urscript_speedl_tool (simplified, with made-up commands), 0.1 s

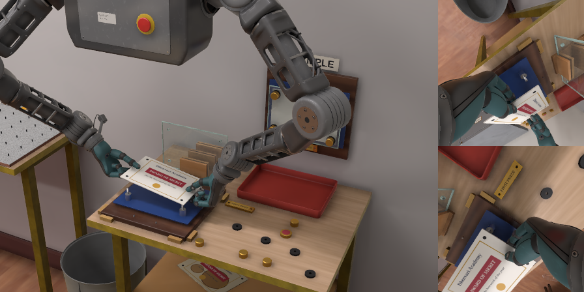R -69 947 1477, -86 32 41, 27 95 -17, 0, tips 15 40 124, 24 54 125, 6 54 126, -10 40 62. L -236 918 1562, 90 0 -43, 0 -100 0, 0, tips 15 -41 124, 23 -54 125, 7 -54 125, -10 -43 55. Base. Camera 1025, 1 47 88, 100 -1 0

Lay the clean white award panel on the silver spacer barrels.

right: speedl(in_tool([-0.002, -0.005, -0.006, -0.15, 0.02, -0.04]), a=5)
right: rq_move(255)
right: set_thumb([0.000, 0.000, 0.000])
right: set_index([0.000, 0.000, 0.000])
right: set_middle([0.000, 0.000, 0.000])
right: set_ring([0.000, 0.000, -0.016])
left: speedl(in_tool([0.001, -0.020, 0.000, 0.43, -0.02, 0.00]), a=5)
left: rq_move(255)
left: set_thumb([-0.004, 0.018, 0.014])
left: set_index([0.000, 0.000, 0.000])
left: set_middle([0.000, 0.000, 0.000])
left: set_ring([0.000, 0.000, 0.000])
set_base([0.000, 0.000, 0.00])
